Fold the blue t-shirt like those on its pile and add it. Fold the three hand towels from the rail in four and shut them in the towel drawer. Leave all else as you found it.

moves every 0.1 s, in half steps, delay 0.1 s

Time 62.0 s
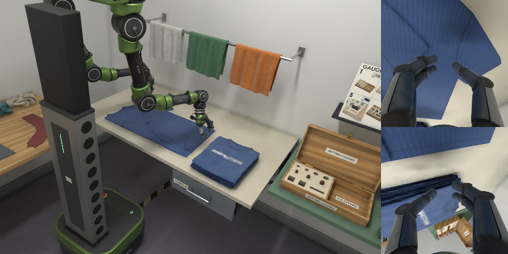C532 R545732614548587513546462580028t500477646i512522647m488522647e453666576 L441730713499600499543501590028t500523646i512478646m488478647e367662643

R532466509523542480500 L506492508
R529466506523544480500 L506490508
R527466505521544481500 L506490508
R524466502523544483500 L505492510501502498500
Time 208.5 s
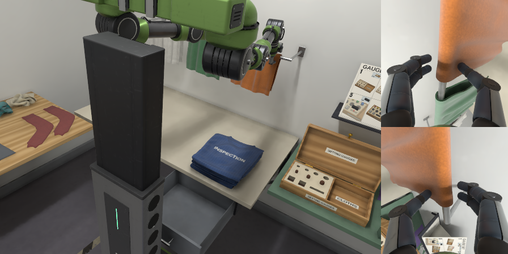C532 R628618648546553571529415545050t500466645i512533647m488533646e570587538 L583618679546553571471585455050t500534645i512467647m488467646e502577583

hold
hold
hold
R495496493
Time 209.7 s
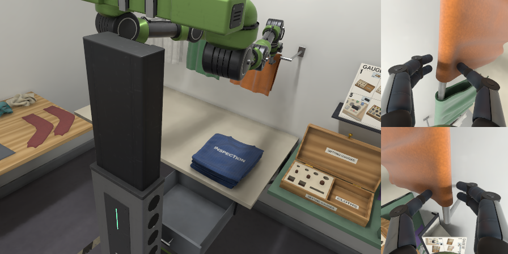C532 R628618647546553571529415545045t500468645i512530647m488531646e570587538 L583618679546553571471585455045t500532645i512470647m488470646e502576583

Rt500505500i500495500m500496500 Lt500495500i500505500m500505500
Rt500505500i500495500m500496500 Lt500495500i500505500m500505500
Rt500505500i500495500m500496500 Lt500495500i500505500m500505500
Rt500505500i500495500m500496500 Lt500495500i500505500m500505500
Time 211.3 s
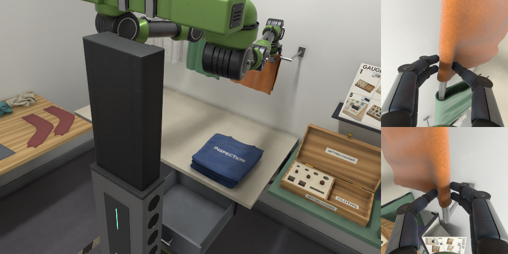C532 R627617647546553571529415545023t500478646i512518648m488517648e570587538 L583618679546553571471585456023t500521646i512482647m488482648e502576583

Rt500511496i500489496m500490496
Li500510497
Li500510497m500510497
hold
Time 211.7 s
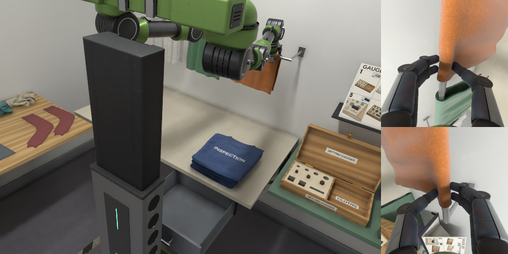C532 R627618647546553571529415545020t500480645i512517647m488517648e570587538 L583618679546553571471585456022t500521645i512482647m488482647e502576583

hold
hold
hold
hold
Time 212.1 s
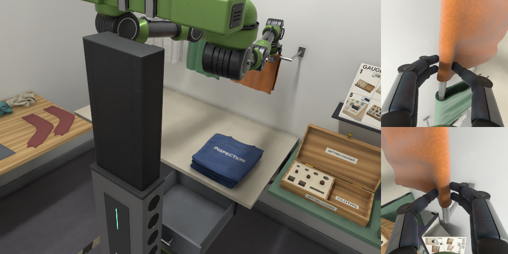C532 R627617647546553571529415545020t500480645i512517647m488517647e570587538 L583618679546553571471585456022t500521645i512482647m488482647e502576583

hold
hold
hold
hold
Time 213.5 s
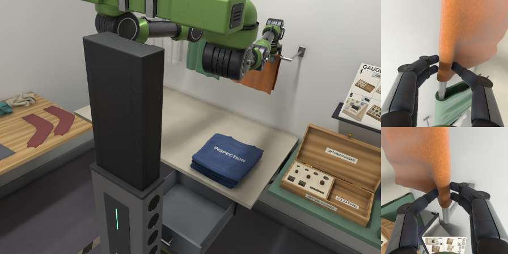C532 R627617647546553571529415545019t500480645i512516647m488517647e570587538 L583618679546553571471585456022t500521645i512482647m488481647e502576583

R495498490 L489494485
R495496488 L487492484
R493496486 L487490481
R493496486 L487490481
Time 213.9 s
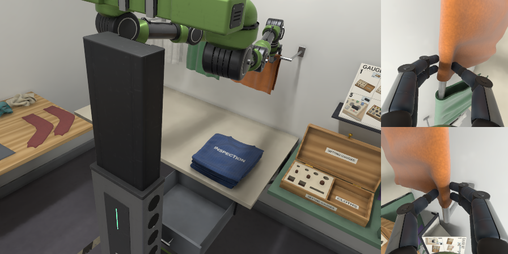C532 R627617647546553571529415545019t500480645i512516647m488516647e570588537 L582618679546553571471585455022t500520645i512482647m488481648e502580583

R493496486 L489490482
R494496489 L490494487t500492498
R495500493 L494498492
R497500495i500494498m500493498 L495500493i500505499
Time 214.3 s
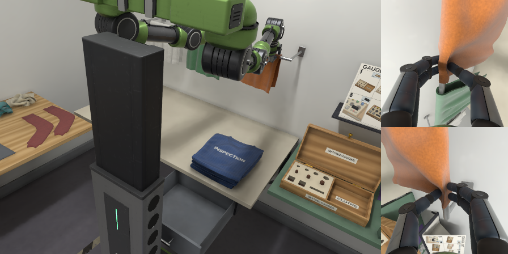C532 R626616645546553571529415544009t500486643i512512646m488513646e569591537 L581616676546553571471585456008t500513643i512487646m488488646e501585582

Lt500497499i500506498m500505498
R495500493t500504499 L494498492
R494500492
R494500492 L494496492
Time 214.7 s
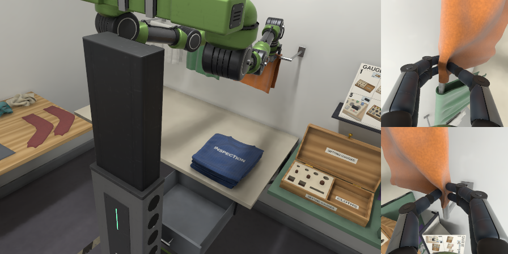C532 R626616645546553571529415544008t500486643i512510646m488512646e569591537 L581616676546553571471585456008t500513643i512488646m488488646e501587582

R494498492i500495499 L494496492
R495498493m500494498 Lm500504499
R497498495m500494498 L495498493
R497498495t500504499 L495496493
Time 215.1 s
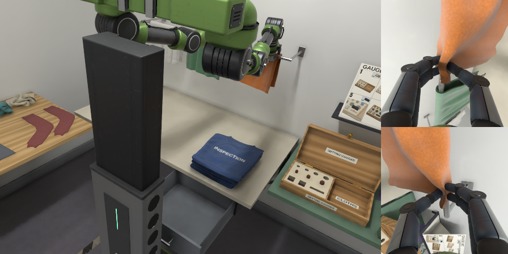C532 R626616644546553571529415545005t500488643i512508646m488510646e569593536 L580616675546553571471585456005t500512643i512490645m488490645e501588581

R497496495i500496498
R495496493 L495496493t500497499i500504499
Rm500495498 L495494493
R495496493 L494494492
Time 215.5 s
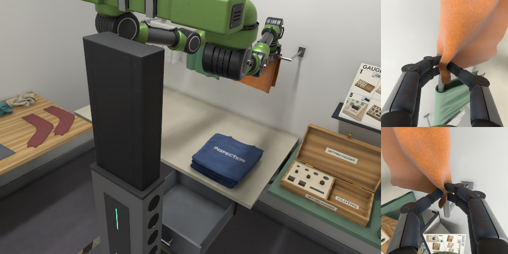C532 R625616644546553571529415545004t500488643i512508645m488509646e569593536 L580616675546553571471585455005t500512643i512490645m488491645e501589581

R495494493
R495494490 L494496492m500502499
L494496492t500497499
R495496490 L494494492
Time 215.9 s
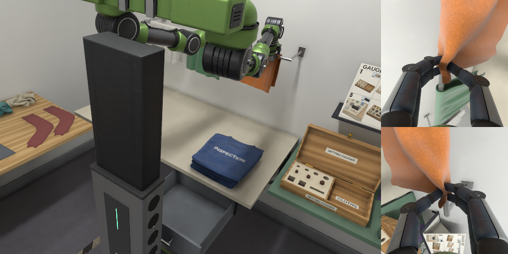C532 R625615644546553571529415545004t500488643i512508645m488509646e568594536 L580615674546553571471585455004t500512643i512491645m488491645e501591581

L494494492
R494494492 L494494492
R494494492 L494496492
hold
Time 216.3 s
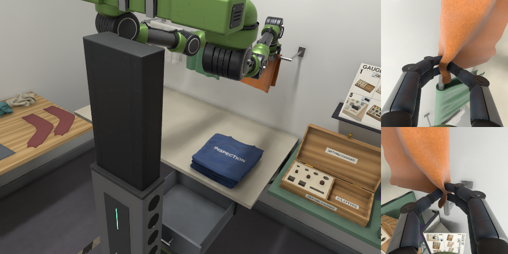C532 R625615643546553571529415545004t500488643i512508645m488509646e568595535 L579615674546553571471585455004t500512643i512491645m488491645e500592580

hold
L495496496
hold
hold
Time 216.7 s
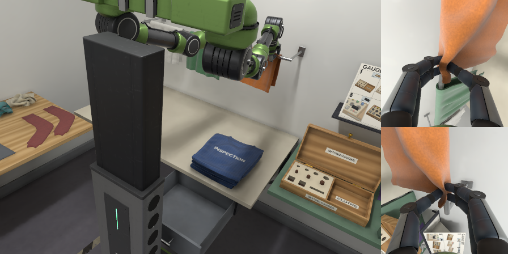C532 R624614642546553571529415545004t500488643i512508645m488509646e568596535 L579615673546553571471585455004t500512643i512491645m488491645e500592580

hold
hold
hold
L495496493
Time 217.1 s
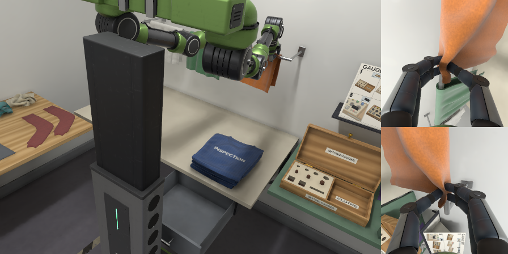C532 R624615642546553571529415545004t500488643i512508645m488509646e568596535 L579614673546553571471585455004t500512643i512491645m488491645e500592580

hold
hold
hold
L497498497
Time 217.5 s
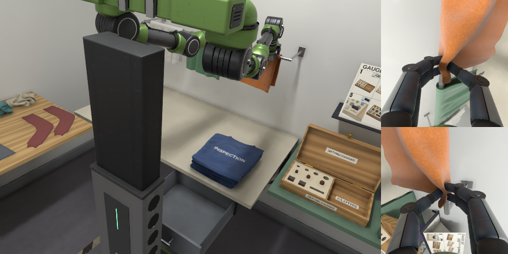C532 R624614642546553571529415545004t500488643i512508645m488509646e568596535 L579614673546553571471585455004t500512643i512491645m488491645e500593580

hold
hold
hold
hold
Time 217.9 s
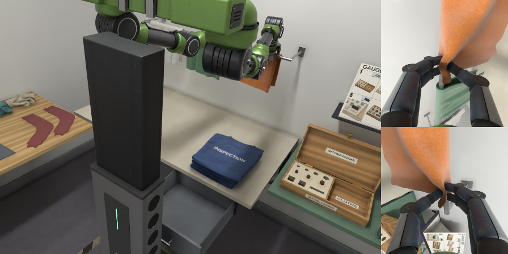C532 R624614642546553571529415545004t500488643i512508645m488509646e568596535 L579614673546553571471585455004t500512643i512491645m488491645e500592580

hold
hold
hold
R498496496t500508497i500493497m500492497 L497496495t500492497i500507497m500506498
R495490490504500498500t500512495i500490496m500489496 L492492488504500498500t500489496i500510496m500508497
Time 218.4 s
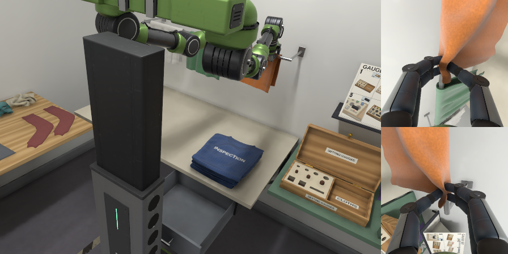C532 R624614642546553571529415545004t500488643i512508645m488509646e568596535 L579614673546553571471585455004t500512643i512491645m488491645e500592580

R489482482510500495500 L486484480510500495500m500509497
R478474468513500490500i500489496 L476474466515500492500t500489496i500510496
R470466455519500487500t500512495m500489495 L470466455519500487500
R465462446520500486500 L465462446520500486500t500489495i500511496m500509496
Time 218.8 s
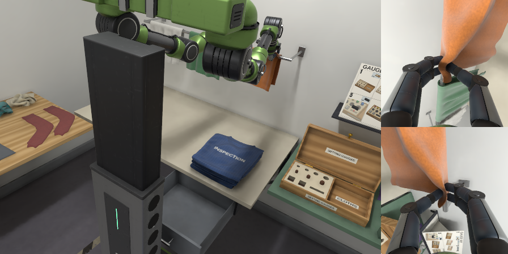C532 R623612640548549573527413541002t500489643i512507646m488508646e567601534 L577612671547549574473587460002t500510643i512491645m488492645e499598578

R463462442523500486500i500489495 L460462442523500486500
R463464442523500486500 L460464439523500486500
R462468440522500487500 L460468439522500487500t500489495
R462472440520500486500 L460472439520500486500m500510496
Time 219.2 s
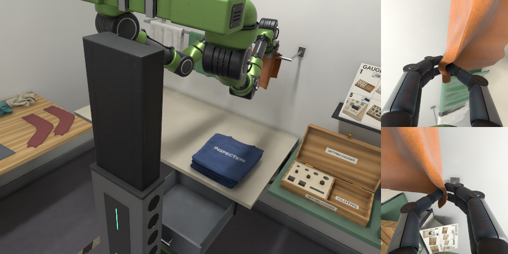C532 R617606632551536578520407530002t500489643i512507646m488508646e563615527 L571606662551536578480593470001t500510643i512491646m488492645e495613572

R461474438520500486500 L459476438520500486500
R461478438520500486500 L457480437520500486500
R460480436522500487500 L455482435522500487500
R458484435522500487500 L455484435522500487500
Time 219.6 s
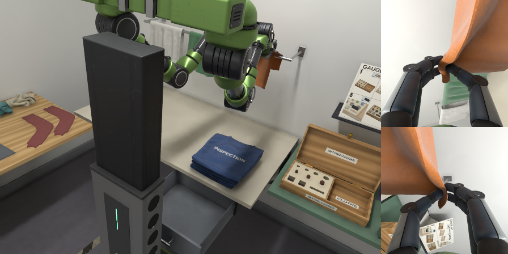C532 R612602622553523582513403520002t500489643i512507646m488508646e558626520 L565602653553523582487597481001t500510643i512491646m488492645e490625565

R458490435522500487500 L457490434522500487500
R458496435520500486500 L458494435520500486500
R458500435519500487500 L458500435519498487500
R460504434518500489500 L458504435518498489500
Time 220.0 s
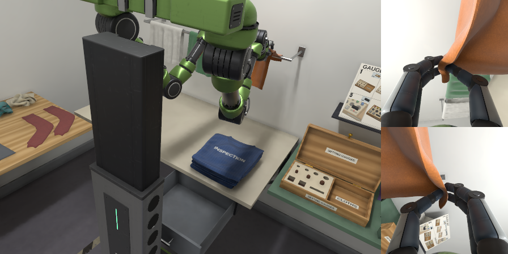C532 R605600613554510584505401508002t500489643i512508646m488509646e553636511 L558600643554510583494600492001t500510643i512491646m488492645e483635556

R461510435512500492500 L458510435512500492500
R460516436510500495500 L457516437510500495500
R461522438 L459522438
R462528440 L460528442
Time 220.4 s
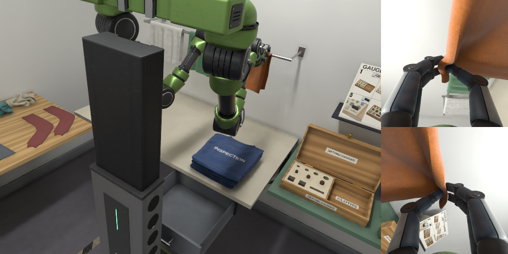C532 R599602603554502584501400502002t500489643i512508646m488509646e548644500 L552602633554502584498600499001t500510643i512491646m488492645e476643547

R465534443501500498500 L463534445
R466542447 L466542447
R470548453 L470548453
R473554458495500503500 L473554458496500502500
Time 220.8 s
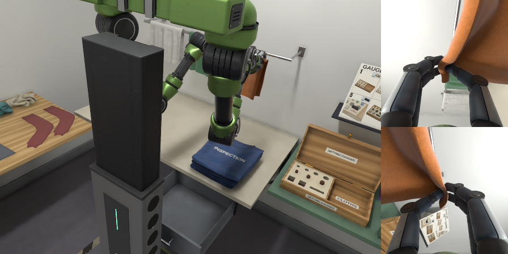C532 R594608594554501584501400501002t500489643i512508646m488509646e543649491 L546608624554501584499600499001t500510643i512491646m488492645e469649540

R475558462490500505500 L476558463490500505500
R479562469487500510500 L479562469485500508500
R484566476487500510500 L484566476484500510500
R489570482484500510500 L489570482484500510500
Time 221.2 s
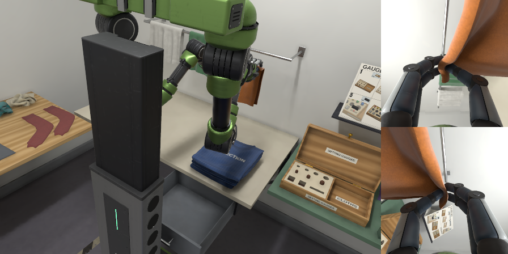C532 R590617588554507584504400506002t500489643i512508646m488509646e540653482 L543617619554507584496600494001t500510643i512491646m488492645e462652534

R493572486484500510500 L492572488485500511500
R497572492484500510500 L494572495487500510500
R500570497485500511500 L496572499485500511500
R503572503484500510500 L500570503484500510500i500511495
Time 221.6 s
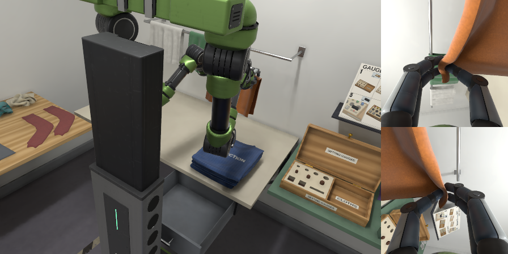C532 R589629587553517583509401514002t500489643i512508646m488509646e539654478 L542629617553517583490599486001t500510643i512491646m488492645e459653531

R505570507484500510500 L503570508482500511500
R508570512482500511500 L508570512482500511500
R510568516482500511500 L510568516482500511500
R513568519482500511500 L511568520484500510500
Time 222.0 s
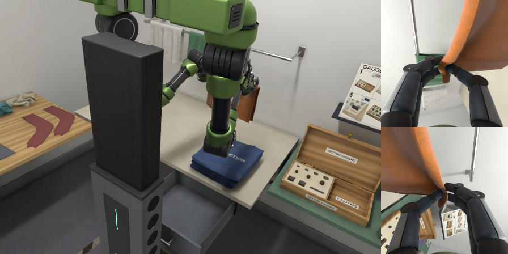C532 R590640588552527581515404523002t500489643i512507646m488508646e539654478 L543641619552527581484596477001t500510643i512492646m488492645e458654531

R514566520484500510500 L513566522484500510500
R516564524484500510500 L513564525484500510500
R518560526485500511500 L515560526484500510500
R516552524487500510500 L516552524485500508500
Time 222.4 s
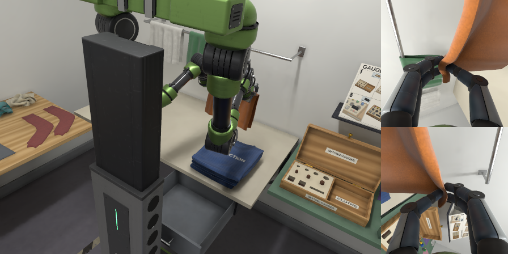C532 R593652592550538578520407532002t500489643i512507646m488508646e540653481 L545652623550537578479593469001t500510643i512492646m488493645e461653534

R513540519489500506500 L511540520489500506500
R506526511493500505500 L508524512493500505500
hold
hold
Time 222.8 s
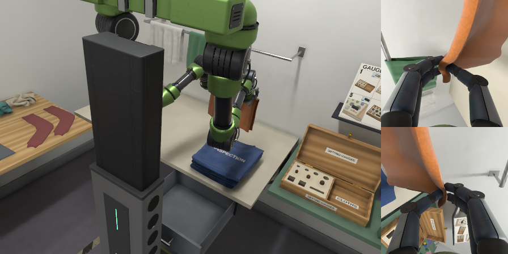C532 R595658595549544576524410537002t500489643i512507646m488508646e542652485 L547658626549544576476590464001t500510643i512492645m488493645e463651537

hold
hold
hold
hold
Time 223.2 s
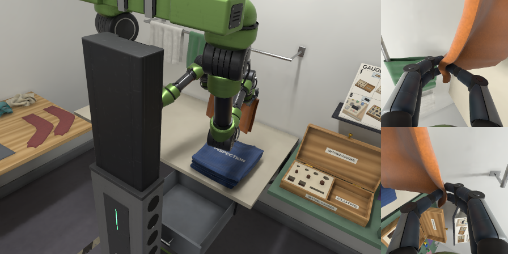C532 R595659595549544575524410537002t500489643i512507646m488508646e543651485 L547659626549544576476590463001t500510643i512492645m488493645e464651538

hold
R500498500 L500500500
R500498500 L500500500
hold
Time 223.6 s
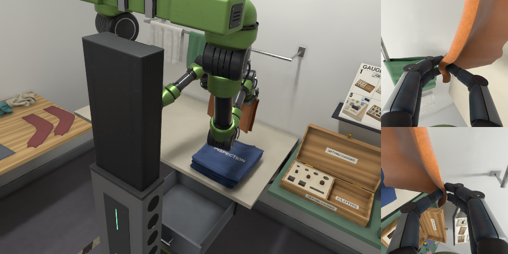C532 R595659595549544575524410537002t500489643i512507646m488508646e543651485 L547659626549544576476590463001t500510643i512492645m488493645e464651538

hold
hold
R498498499
hold
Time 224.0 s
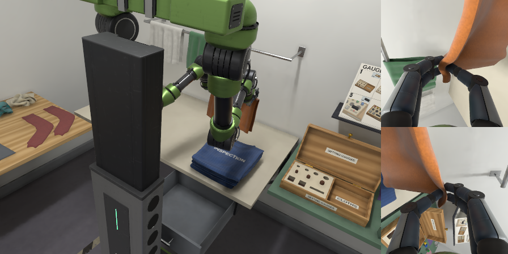C532 R595659596549544575524410537002t500489643i512507646m488508646e543651486 L547659626549544576476590463001t500510643i512492645m488493645e464651538

hold
hold
L498498499
hold
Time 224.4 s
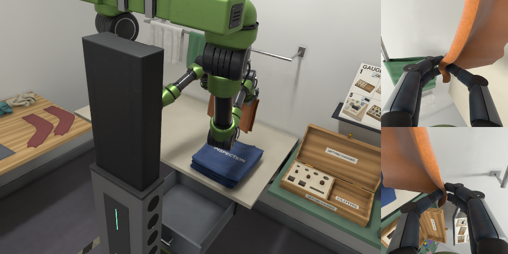C532 R595659596549544575524410537002t500489643i512507646m488508646e543651486 L547659626549544576476590463001t500510643i512492645m488493645e464651538

hold
hold
hold
hold
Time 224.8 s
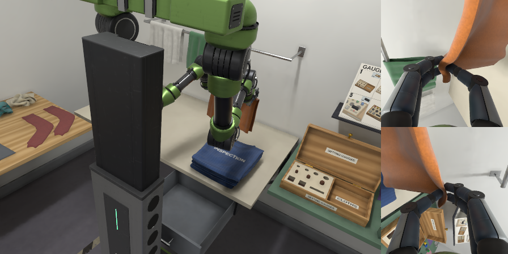C532 R595659596549544575524410537002t500489643i512507646m488508646e543651486 L547659627549544576476590463001t500510643i512492645m488493645e464651538

hold
hold
hold
hold
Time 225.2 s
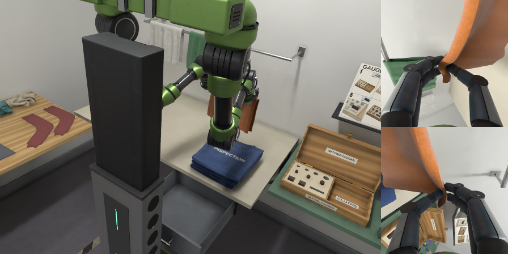C532 R595659596549544575524410537002t500489643i512507646m488508646e543651486 L547659627549544576476590463001t500510643i512492645m488493645e464651538

hold
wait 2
B500501500
B501507500
B502515500
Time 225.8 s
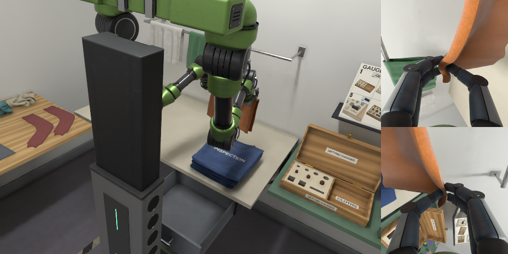C532 R595659596549544575524410537002t500489643i512507646m488508646e543651486 L547659627549544576476590463001t500510643i512492645m488493645e464651538

B503525500
B503533500
B504541499
B505548499
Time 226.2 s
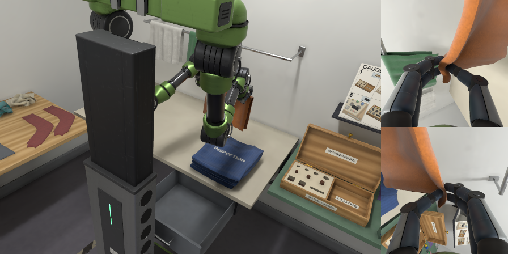C532 R586659603549544575524410537002t500489643i512507646m488508646e535651492 L539659634548544576475590463001t500510643i512492645m488493645e456651544

B506555499
B507559500
B507562499
B507564499
